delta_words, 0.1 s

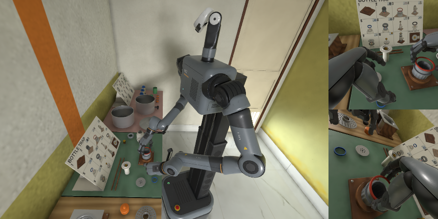R -99 837 743, -1 100 -1, -67 -2 -74, 62, tips 17 7 124, 27 86 125, 6 86 124, -13 42 59. L -44 802 580, -7 82 57, 99 -2 14, 48, tips 17 -2 123, 28 -90 125, 6 -44 75, -13 -41 66. Base. Camera 930, 2 54 84, 100 -4 0

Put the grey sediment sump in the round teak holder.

R right 1 down 3 away 1 tipaway 0 close 15t500506500i500498500m500497500r500499501 L right 0 close 1t500500500i500500500m500500500r500500499 B500500500
